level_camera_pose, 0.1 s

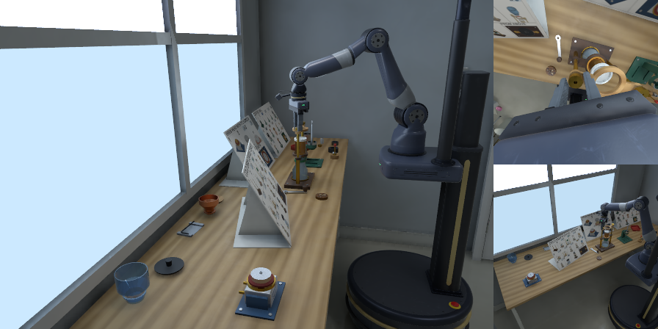R 213 357 1590, 0 100 0, -23 0 97, 32. Base. Camera 1420, -1 31 95, 100 4 0
R553589648500600500477500597032 B500500500

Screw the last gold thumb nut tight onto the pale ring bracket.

R553589647500600500477500597038
